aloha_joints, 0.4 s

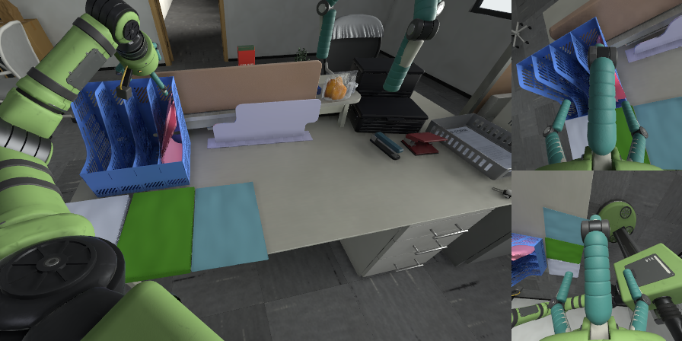R joints 146 -15 -118 38 -25 111 -129, 406 78 1273, 0 0 -100, 0 -100 0, 102. L joints 65 83 -35 93 53 -91 46, 477 626 1121, 46 52 -72, 75 -67 0, 102. Torso joints 691. Camera 118 45 1364, 60 39 -70, 55 -84 0
[1.127, 1.452, -0.612, 1.618, 0.926, -1.587, 0.802, 1.00, 2.553, -0.262, -2.061, 0.664, -0.428, 1.933, -2.248, 1.00, 0.691]

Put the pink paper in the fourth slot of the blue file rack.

done
